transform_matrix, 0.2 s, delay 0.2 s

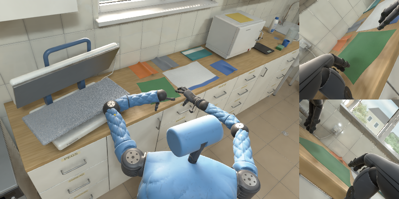R 803 38 896, 48 42 -77, 53 55 64, 96, tips 17 -13 122, 29 106 123, 6 107 125, -18 107 121. L 665 219 927, 11 9 -99, -94 -33 -13, 96, tips 17 13 122, 29 -106 123, 6 -107 125, -18 -107 121. Camera -408 176 1911, 74 5 -67, 16 -98 10
right matrix: -0.697 0.531 0.482 0.803 0.715 0.555 0.425 0.038 -0.042 0.641 -0.767 0.896; gripper: 0.096; thumb: 0.017 -0.013 0.122; index: 0.029 0.106 0.123; middle: 0.006 0.107 0.125; ring: -0.018 0.107 0.121
left matrix: 0.335 -0.936 0.111 0.665 -0.941 -0.327 0.089 0.219 -0.047 -0.134 -0.990 0.927; gripper: 0.096; thumb: 0.017 0.013 0.122; index: 0.029 -0.106 0.123; middle: 0.006 -0.107 0.125; ring: -0.018 -0.107 0.121

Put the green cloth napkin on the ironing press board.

right matrix: -0.697 0.530 0.482 0.807 0.716 0.555 0.424 0.041 -0.042 0.641 -0.766 0.868; index: 0.029 0.106 0.124
left matrix: 0.335 -0.936 0.110 0.669 -0.941 -0.326 0.090 0.222 -0.048 -0.134 -0.990 0.898
